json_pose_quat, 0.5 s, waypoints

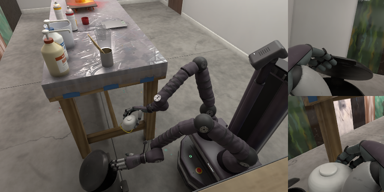R 628 -263 591, 71 30 -64, 51 -84 17, 84, tips 15 -9 140, 20 88 141, 4 92 141, -12 90 136, -27 89 121. L 750 -100 465, 61 -60 -52, -79 -44 -42, 114, tips 15 25 137, 21 -109 141, 4 -109 140, -13 -110 136, -28 -111 118. Camera 804 543 1550, -24 -71 -66, -95 32 0
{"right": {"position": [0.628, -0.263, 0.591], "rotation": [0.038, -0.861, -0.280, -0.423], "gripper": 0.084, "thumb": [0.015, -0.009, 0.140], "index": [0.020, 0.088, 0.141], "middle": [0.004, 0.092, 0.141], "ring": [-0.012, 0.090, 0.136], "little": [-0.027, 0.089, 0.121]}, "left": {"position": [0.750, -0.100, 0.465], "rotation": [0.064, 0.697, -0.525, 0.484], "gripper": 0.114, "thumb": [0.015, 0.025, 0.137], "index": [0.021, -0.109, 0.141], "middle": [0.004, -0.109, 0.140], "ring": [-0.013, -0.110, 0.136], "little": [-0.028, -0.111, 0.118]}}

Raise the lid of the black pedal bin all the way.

{"right": {"position": [0.628, -0.263, 0.592], "rotation": [0.037, -0.861, -0.279, -0.424], "gripper": 0.069, "thumb": [0.016, -0.005, 0.141], "index": [0.020, 0.085, 0.141], "middle": [0.004, 0.093, 0.141]}, "left": {"position": [0.859, -0.088, 0.540], "rotation": [-0.014, 0.647, -0.583, 0.491], "thumb": [0.015, 0.024, 0.137], "index": [0.022, -0.109, 0.140]}}
